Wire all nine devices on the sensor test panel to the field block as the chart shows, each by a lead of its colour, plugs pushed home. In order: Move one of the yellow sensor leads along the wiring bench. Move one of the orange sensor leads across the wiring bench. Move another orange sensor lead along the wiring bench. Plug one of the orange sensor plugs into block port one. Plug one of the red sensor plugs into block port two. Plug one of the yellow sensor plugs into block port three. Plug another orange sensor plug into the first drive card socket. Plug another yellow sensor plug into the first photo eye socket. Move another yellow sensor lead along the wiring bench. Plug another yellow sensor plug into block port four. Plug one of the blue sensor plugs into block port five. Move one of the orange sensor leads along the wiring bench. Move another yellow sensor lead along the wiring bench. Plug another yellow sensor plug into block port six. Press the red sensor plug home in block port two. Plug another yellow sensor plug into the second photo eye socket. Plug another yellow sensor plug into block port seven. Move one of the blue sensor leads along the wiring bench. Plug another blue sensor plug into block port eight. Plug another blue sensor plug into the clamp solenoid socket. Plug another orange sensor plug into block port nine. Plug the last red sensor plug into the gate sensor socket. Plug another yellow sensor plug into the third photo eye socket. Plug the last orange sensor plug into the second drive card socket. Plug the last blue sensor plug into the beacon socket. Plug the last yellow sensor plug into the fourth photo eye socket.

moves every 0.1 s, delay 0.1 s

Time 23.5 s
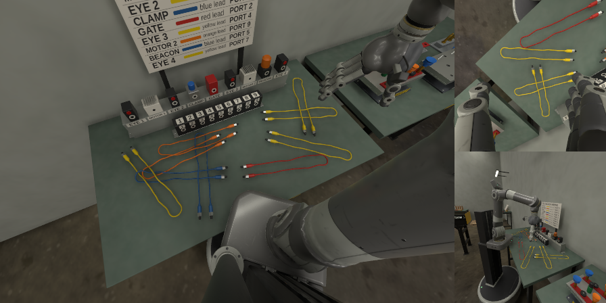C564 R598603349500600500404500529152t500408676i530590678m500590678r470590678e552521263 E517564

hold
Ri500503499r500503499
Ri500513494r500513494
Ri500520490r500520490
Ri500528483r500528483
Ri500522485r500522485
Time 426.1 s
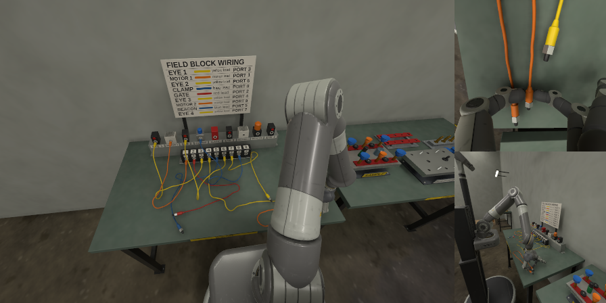C547 R606704356502599512478488597012t500480657i530624657m500515660r470625657e547556335 E492547

Rm500499500
Rt500502499m500495497r500499500
Rt500507496i500495505m500486492r500496504
Rt500508496i500493506m500485492r500493506
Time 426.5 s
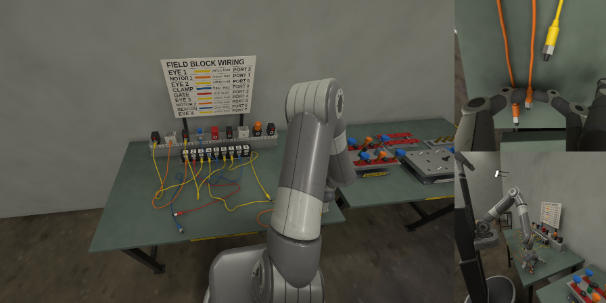C547 R606704355502599512478488597008t500481658i530624657m500513660r470623658e547556335 E492547

Rt500505497i500493506m500490495r500492506
Rt500503499i500495504m500494498r500493505
Rt500502499m500495498r500496503
Rr500499501
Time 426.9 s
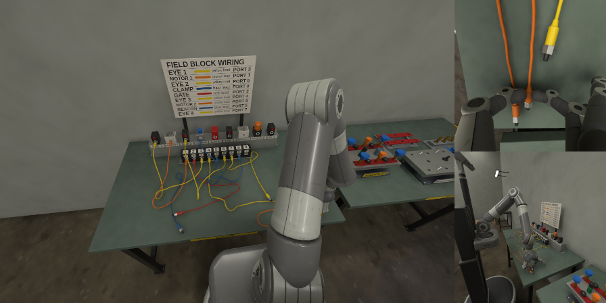C547 R606704356502599513478488597007t500482657i530617664m500512660r470615665e547556335 E492547

R499501500
R499496500r500501499
R499489500e492494496
R497476503501498500500e487487489
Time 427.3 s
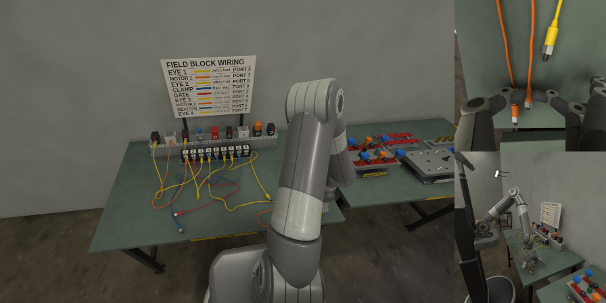C547 R606703355502599513478488597007t500481657i530616664m500511660r470615665e547555335 E492547

R493464508502495500500t500504499m500494497e485479480
R489456513503491501500m500493497r500499501e484474472
R485451517504487502500e485474468
R483449520504485502500t500506498i500498501m500491496r500497502
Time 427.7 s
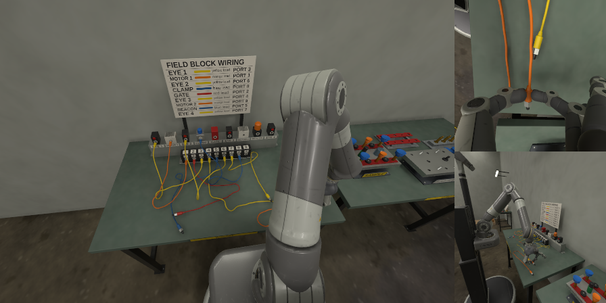C547 R602686360500599517468484593006t500481658i530616664m500511660r470615665e539543322 E492547

R481449521504485502500t500507497m500490495r500497502
R480452522504484503500i500497502m500489494r500497502
R477456524504484503500t500508496i500496503m500488493r500497502
R470468527503484504500
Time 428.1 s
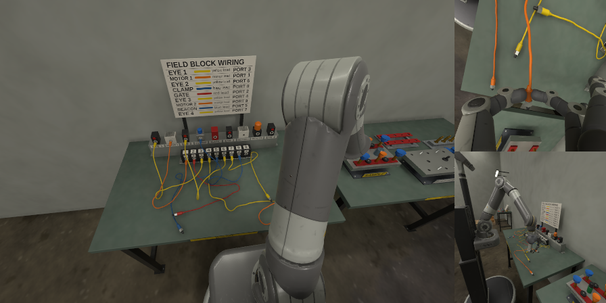C547 R595666368494597522450477583006t500482658i530614665m500511661r470612666e536536310 E492547

R463481530503483504500i500496503m500486492r500497502
R457491533504483504500
R454497534504483505500t500509495i500498501m500485491r500497502e493505511
R453502534504482505500
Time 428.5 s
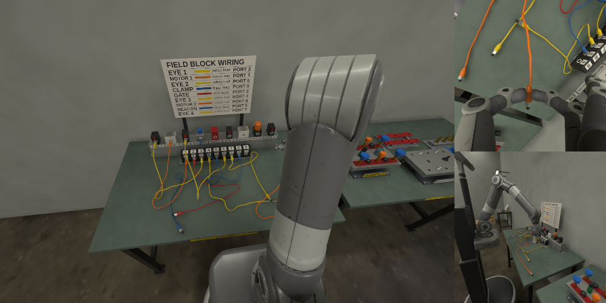C547 R579656381483595525432470567006t500482658i530609669m500511661r470609668e534534306 E492547

R453507533504482506500t500510495i500498501m500483490r500497502
R456515526504480507500t500511494i500497502m500483489r500497502
R459525520504478507500i500496502m500482489r500496502
R461536516503477508500
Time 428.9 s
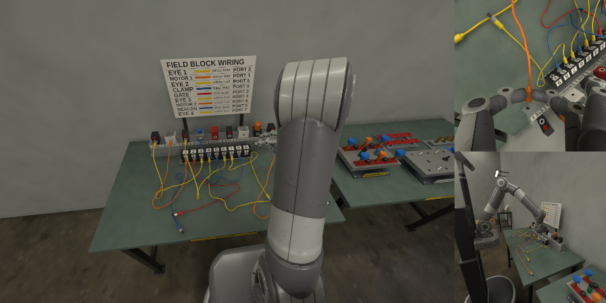C547 R556661396466592521417460539006t500482658i530607670m500511661r470606671e533540318 E492547

R462542514502476508500t500512493i500497502m500481487r500497502
R464544512502476508500i500497502m500480487r500498501e507534541
R465543512502478509500t500513492i500497502m500479486r500497502e506537540
R471539514501482508500e512537535
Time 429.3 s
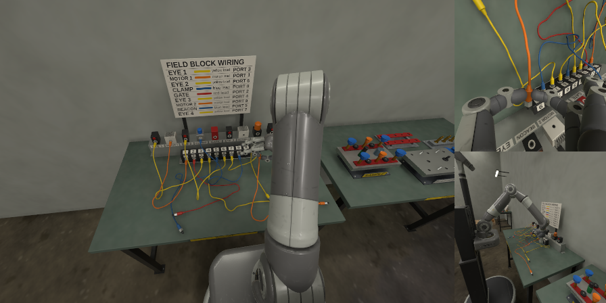C547 R538679402450586508414449506006t500482658i530603673m500511661r470602673e536555336 E492547

R479533517500487507500t500514492i500498501m500478485r500497501e521534528
R489527519500494506500e527530521
R496521520500498505500t500515491i500497501m500477484r500497501e528526515
R499514516500500504500e522520510
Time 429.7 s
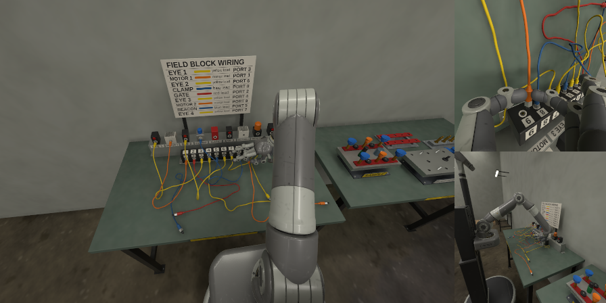C547 R530693410441581498420441492006t500482658i530600674m500511661r470599674e546569346 E492547

R500509511i500496501m500476483r500497502e513512505
R500504505501501501500
Ri500497501
hold
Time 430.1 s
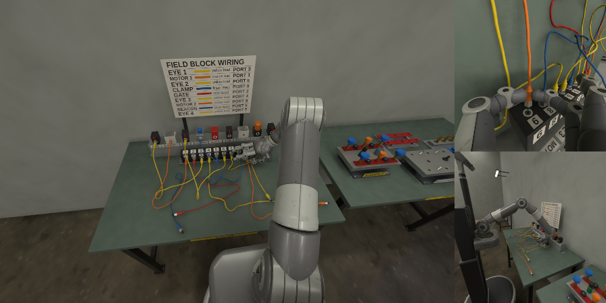C547 R529696414438579498422438492006t500482658i530596675m500511661r470596676e550573348 E492547

hold
R500499501499500500500
R501498502498499500500
R502497502497499499500
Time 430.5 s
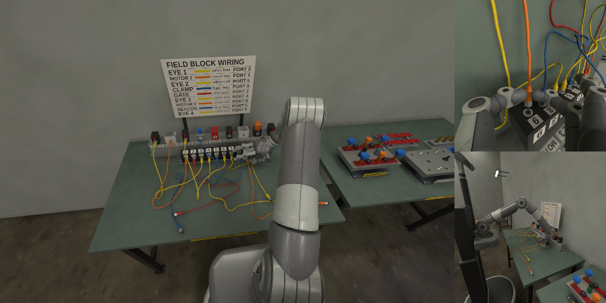C547 R529695414438579498422438492006t500482658i530595676m500511661r470596676e550573348 E492547

R502497503497499499500
R500498504
R498500506499499500500
R498502506
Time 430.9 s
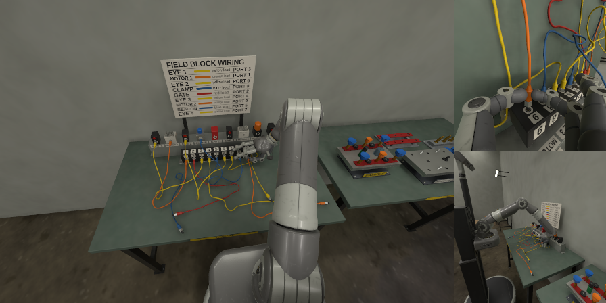C547 R530694416439579494421439493006t500482658i530595676m500511661r470596676e550574349 E492547

R498502507
R499500508
R499499510
R499499510
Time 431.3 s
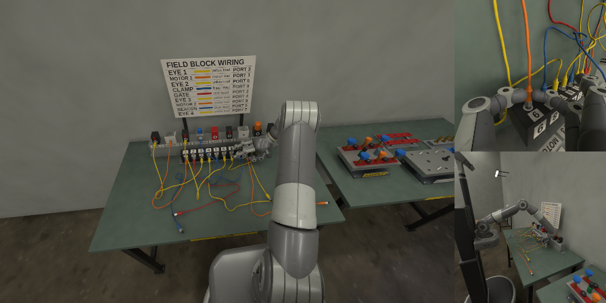C547 R529695419439579493421439493006t500482658i530595676m500511661r470596676e549578351 E492547

R499499509
R500499507
hold
hold
